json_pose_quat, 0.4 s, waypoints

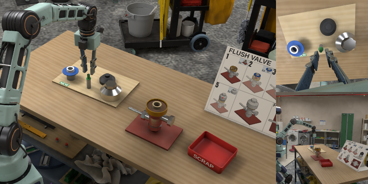R 538 263 121, 0 0 -100, 46 -89 0, 26. Base. Camera -177 -844 1038, 53 57 -62, 76 -65 5
{"arm": {"position": [0.538, 0.263, 0.121], "rotation": [0.001, -0.972, -0.236, 0.001], "gripper": 0.026}, "base": [0.000, 0.000, 0.000]}

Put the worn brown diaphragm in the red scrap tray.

{"arm": {"position": [0.551, 0.167, 0.156], "rotation": [-0.002, -0.988, -0.156, 0.000], "gripper": 0.045}}
